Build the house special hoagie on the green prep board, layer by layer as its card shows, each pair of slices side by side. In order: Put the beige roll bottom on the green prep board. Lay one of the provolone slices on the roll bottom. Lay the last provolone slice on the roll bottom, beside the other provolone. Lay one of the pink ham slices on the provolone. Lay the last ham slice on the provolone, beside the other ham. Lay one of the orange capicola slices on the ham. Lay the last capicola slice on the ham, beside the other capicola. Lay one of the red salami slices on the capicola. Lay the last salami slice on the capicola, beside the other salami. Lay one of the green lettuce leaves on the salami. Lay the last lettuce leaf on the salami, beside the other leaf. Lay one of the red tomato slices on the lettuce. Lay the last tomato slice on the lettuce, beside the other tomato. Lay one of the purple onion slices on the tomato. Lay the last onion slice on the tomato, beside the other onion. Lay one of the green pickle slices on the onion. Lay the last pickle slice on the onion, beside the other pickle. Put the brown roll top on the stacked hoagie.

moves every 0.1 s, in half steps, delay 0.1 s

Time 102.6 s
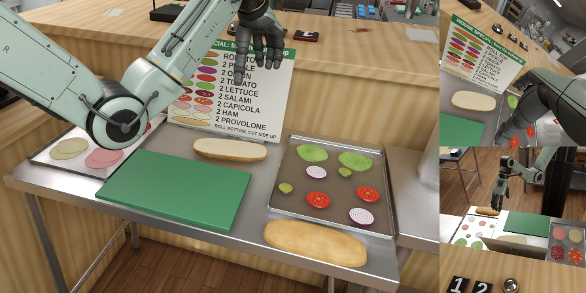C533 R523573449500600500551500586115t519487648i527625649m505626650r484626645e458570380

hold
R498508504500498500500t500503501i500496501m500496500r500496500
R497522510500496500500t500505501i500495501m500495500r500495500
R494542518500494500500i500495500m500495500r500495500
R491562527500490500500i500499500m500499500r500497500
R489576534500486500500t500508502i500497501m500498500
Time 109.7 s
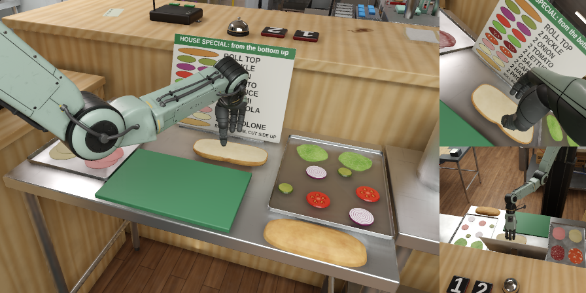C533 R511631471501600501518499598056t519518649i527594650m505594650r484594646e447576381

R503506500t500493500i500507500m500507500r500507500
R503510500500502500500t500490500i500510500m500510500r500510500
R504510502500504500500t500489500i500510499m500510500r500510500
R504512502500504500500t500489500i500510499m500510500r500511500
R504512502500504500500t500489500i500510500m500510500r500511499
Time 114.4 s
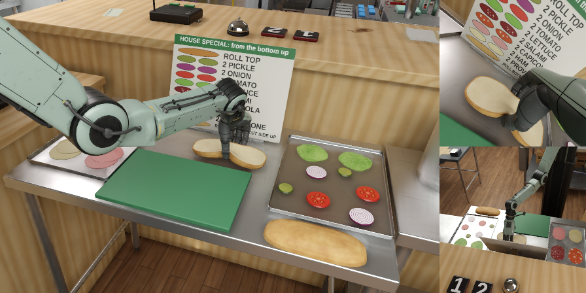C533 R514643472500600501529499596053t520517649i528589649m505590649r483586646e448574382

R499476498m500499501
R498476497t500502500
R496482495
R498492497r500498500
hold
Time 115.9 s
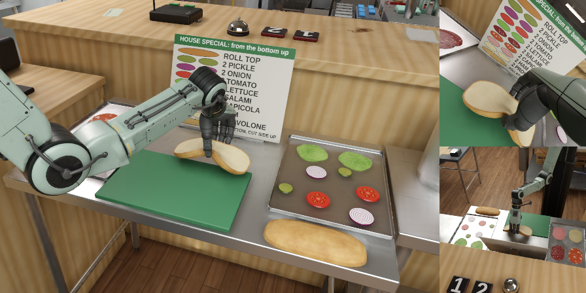C533 R500633456501600501529499596052t520517649i528589649m505589650r483584646e433586367

R438500434
R438500434497500502500
R443508440
R452518449
R469532466
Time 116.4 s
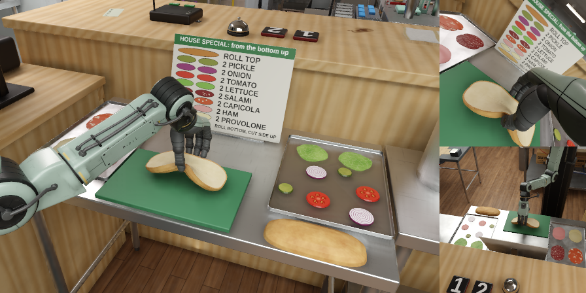C533 R482633437500600501529499596052t520517649i528589649m505589650r483584646e413593349

R485540484
R496538495
R500532500
R500518500
hold
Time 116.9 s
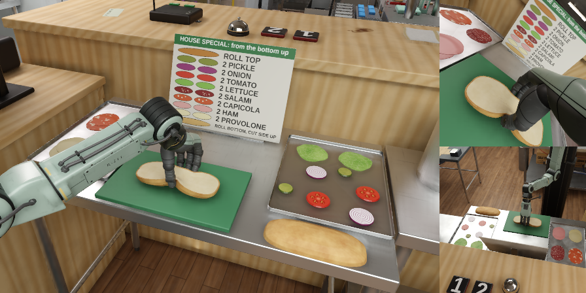C533 R479642434500600500529500596053t520517649i528589649m505589650r483584646e411593347

hold
hold
R500502500t499497500i500505501m500505500r500507500
Rt499488500i500517501m500517500r500520501
Rt500483500i500523500m500521500r500528499
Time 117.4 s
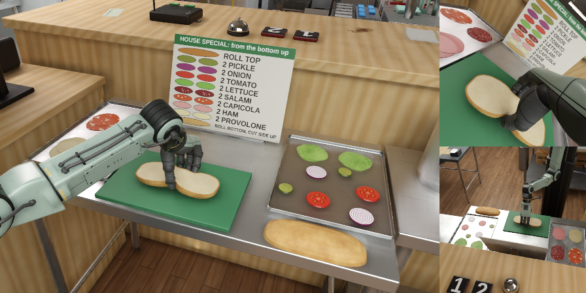C533 R479643434500600500529500596060t520514649i528593650m505593650r483590646e411593347

Rt500485499i500518499m500518499r501522499
hold
Rt500497500
Rm500501500
R500498500
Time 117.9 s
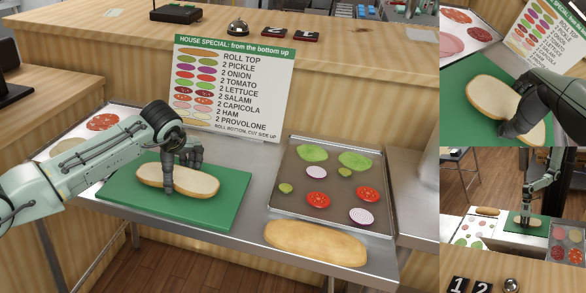C533 R479643434500600500529500596099t519497649i528615650m505615649r484616646e411593347

R500486500
R500474500
R500458500
R500448500
R500454500
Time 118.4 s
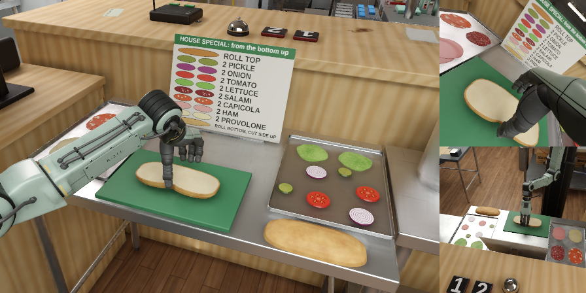C533 R479634434500600500529500596098t519497649i528615650m505615650r484616646e411593347

R500468500
R500484500
hold
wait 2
Rt500499500i499501501m500493499r500498500
Rt500496500i496505500m500469491r499478497
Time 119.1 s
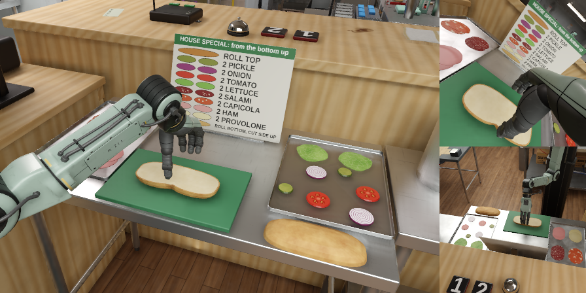C533 R479630434500600500529500596098t519497649i528615650m505614650r484616646e412593348

Rt500493499i494508499m501445465r500445477
Rt500492499i494508499m503451448r502440448
Rt500494499i496504499m501475455r503464443
Rm501494478r502489466
Rm501499493
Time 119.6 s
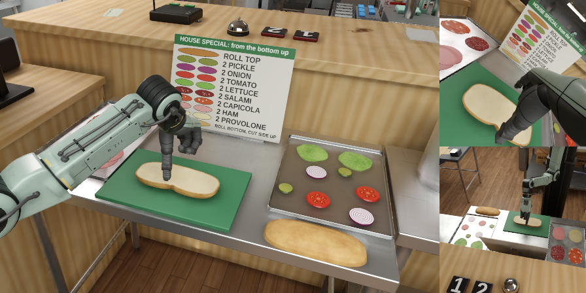C533 R479630434500600500529500596082t519487648i520624649m507553594r486549588e412593348

Rm500500497r500500494
R497500502500498500500t500501501i500498501
R486500508500494500500t500505501i500495501
R471498518500490500500t500508501i500492501
R451496531500482500500t500510501i499491501
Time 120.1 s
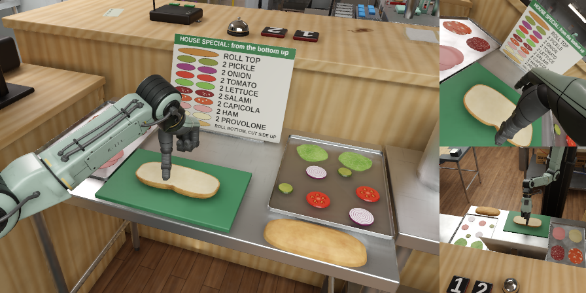C533 R477630435500600500526500597077t519490648i520620650m508553589r486548580e412593348

R434496542500476500500t500509500i499491500
R421496549500472500500t500506500i500490500
R417496552501468502500t500504499i500490500
R415498554501468502500t500504499i500490500
R417500552501468502500t500507500i500490500
